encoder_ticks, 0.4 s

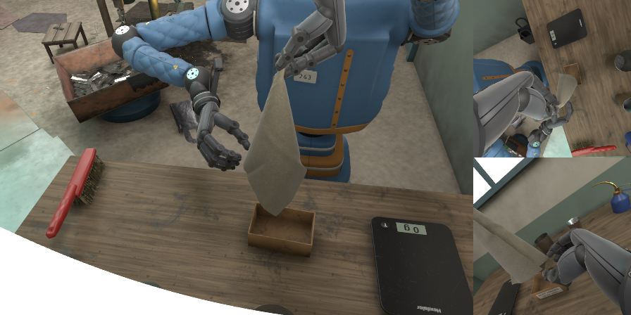R joints 71 75 -68 138 17 -38 145, 538 -183 974, 39 86 -34, 91 -42 -1, 27, tips 17 25 123, 25 68 125, 6 69 124, -15 69 121. L joints 141 -14 -98 28 132 -107 160, 561 -97 1193, 21 -70 -68, 29 -63 73, 0, tips 16 -40 124, 24 -52 125, 6 -46 124, -13 -48 121. Torso joints 233. Camera 1049 -83 1478, -69 -14 -71, -17 99 -4
2855,2902,1276,3619,2240,1614,3703,27,17,25,123,25,68,125,6,69,124,-15,69,121,3647,1887,932,2362,3555,828,3873,0,16,-40,124,24,-52,125,6,-46,124,-13,-48,121,233

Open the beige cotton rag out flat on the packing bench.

2855,2891,1278,3624,2237,1598,3704,27,17,25,123,26,68,125,6,68,124,-15,69,121,3647,1887,932,2362,3555,828,3873,0,19,-61,115,23,-37,119,6,-41,122,-12,-48,121,233
